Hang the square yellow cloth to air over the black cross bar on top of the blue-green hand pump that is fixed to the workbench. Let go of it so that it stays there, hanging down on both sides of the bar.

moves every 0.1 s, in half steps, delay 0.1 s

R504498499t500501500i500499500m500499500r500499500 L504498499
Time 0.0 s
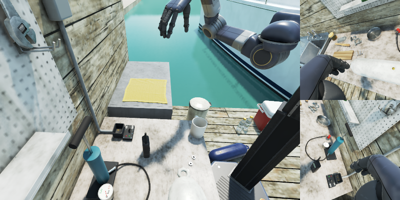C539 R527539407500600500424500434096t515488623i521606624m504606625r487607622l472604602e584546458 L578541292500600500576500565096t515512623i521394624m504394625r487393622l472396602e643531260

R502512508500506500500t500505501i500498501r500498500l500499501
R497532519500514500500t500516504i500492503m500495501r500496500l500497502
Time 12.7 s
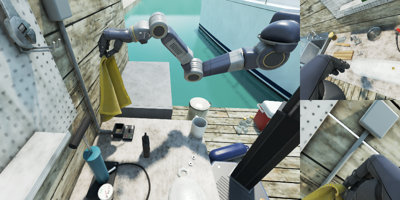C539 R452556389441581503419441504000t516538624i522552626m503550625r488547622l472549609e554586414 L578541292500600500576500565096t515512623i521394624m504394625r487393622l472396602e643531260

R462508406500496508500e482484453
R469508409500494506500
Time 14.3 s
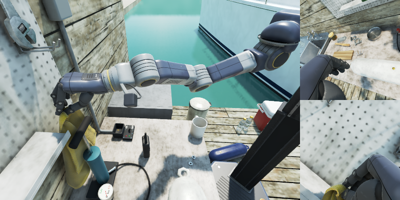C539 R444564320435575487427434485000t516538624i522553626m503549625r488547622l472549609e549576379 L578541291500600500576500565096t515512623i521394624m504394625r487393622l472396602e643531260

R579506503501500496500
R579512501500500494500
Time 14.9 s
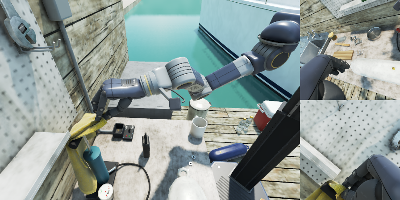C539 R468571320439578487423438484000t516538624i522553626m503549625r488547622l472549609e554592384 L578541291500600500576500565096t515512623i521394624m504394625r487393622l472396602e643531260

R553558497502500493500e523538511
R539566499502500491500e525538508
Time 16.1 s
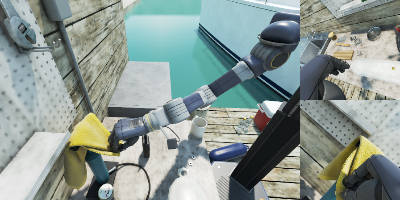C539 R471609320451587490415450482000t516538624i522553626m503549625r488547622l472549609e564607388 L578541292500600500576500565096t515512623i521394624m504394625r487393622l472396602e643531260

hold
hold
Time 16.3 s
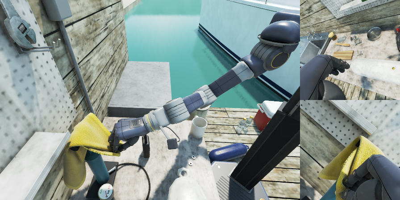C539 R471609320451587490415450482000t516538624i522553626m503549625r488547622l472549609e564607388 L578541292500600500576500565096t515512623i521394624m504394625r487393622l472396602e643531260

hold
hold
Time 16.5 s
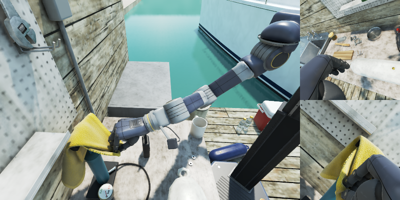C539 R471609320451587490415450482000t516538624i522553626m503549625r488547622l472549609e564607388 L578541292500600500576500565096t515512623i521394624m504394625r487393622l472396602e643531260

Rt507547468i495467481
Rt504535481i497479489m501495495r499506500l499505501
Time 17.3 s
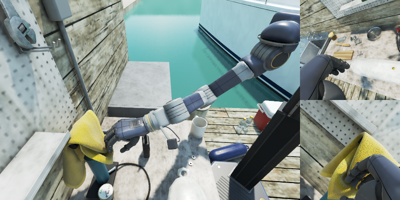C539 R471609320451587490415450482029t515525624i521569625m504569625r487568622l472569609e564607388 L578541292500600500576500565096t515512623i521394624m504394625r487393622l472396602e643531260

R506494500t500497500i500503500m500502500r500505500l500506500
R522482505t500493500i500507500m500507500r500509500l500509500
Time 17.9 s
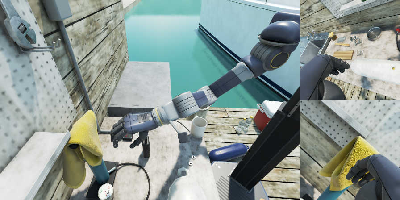C539 R481602322451587490415450483049t515515624i521579625m504580625r487580622l472582609e566610390 L578541292500600500576500565096t515512623i521394624m504394625r487393622l472396602e643531260

R563446513t500497500i500503500m500502500r500502500l500503500
R567440514t500489500i500510500m500510500r500510500l500509498
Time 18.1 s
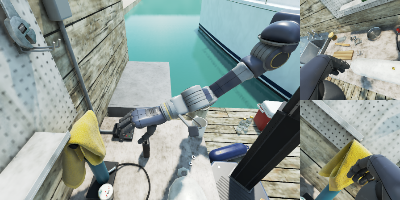C539 R486598323451586490415450483055t515512624i521582625m504583625r487583622l472586610e566610390 L578541292500600500576500565096t515512623i521394624m504394625r487393622l472396602e643531260

R571434513i500507500e489488499
R569434512e484482496
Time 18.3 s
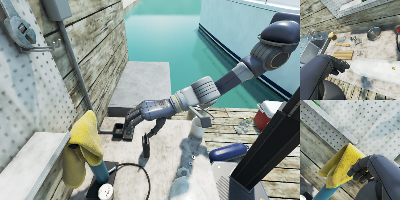C539 R493591324451586490415450483063t515508624i521586625m504586625r487587622l472589609e566610390 L578541292500600500576500565096t515512623i521394624m504394625r487393622l472396602e643531260

R563442511e484482492
R547456507
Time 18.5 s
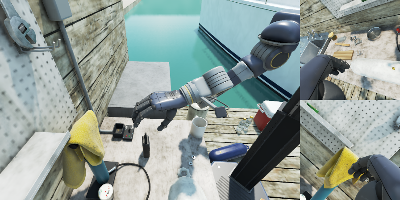C539 R500584326451586490415450483071t515504624i521590625m504590625r487590622l472592608e565609390 L578541292500600500576500565096t515512623i521394624m504394625r487393622l472396602e643531260

R532470504
R517484502
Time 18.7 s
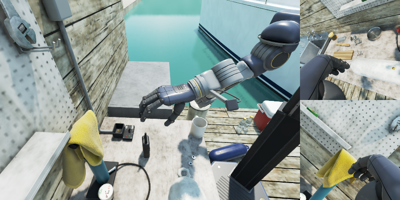C539 R504580326451586490415450483072t515503624i521590625m504590625r487591622l472592608e564607389 L578541292500600500576500565096t515512623i521394624m504394625r487393622l472396602e643531260

R506494500
hold
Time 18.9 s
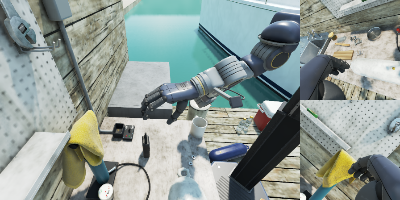C539 R506579326451587490415450482072t515503624i521590625m504590625r487591622l472592608e563606388 L578541291500600500576500565096t515512623i521394624m504394625r487393622l472396602e643531260

hold
hold
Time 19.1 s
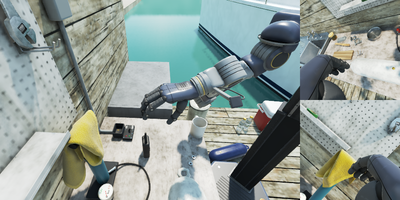C539 R505579327451587490415450482072t515503624i521590625m504590625r487591622l472592608e563606388 L578541291500600500576500565096t515512623i521394624m504394625r487393622l472396602e643531260

hold
hold
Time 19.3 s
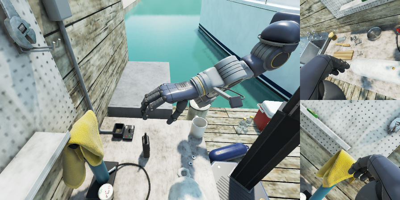C539 R505579327451587490415450482072t515503624i521590625m504590625r487591622l472592608e563606388 L578541292500600500576500565096t515512623i521394624m504394625r487393622l472396602e643531260

hold
hold
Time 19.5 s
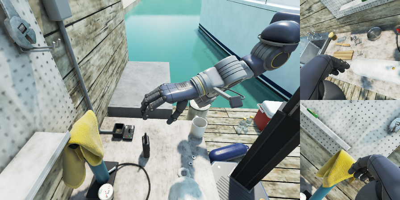C539 R505579326451587490415450482072t515503624i521590625m504590625r487591622l472592608e563606388 L578541292500600500576500565096t515512623i521394624m504394625r487393622l472396602e643531260

hold
hold
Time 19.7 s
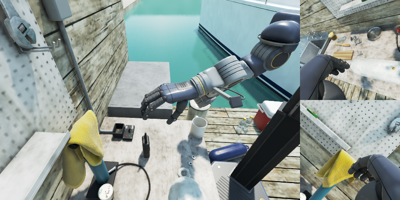C539 R505579326451587490415450482072t515503624i521590625m504590625r487591622l472592608e563606388 L578541292500600500576500565096t515512623i521394624m504394625r487393622l472396602e643531260

done
